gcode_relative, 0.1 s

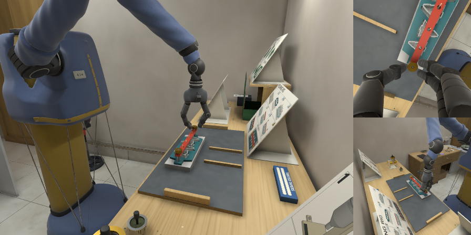R 781 -25 102, -1 -1 -100, -94 -34 1, 26, tips 0 -25 177, 15 24 178, -15 23 178. Base. Camera 994 -902 428, -31 90 -31, 95 32 -2

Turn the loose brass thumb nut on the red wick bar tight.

G91 G1 X0.0 Y0.0 Z0.0 A0.2 B-0.1 C11.2 S26.7
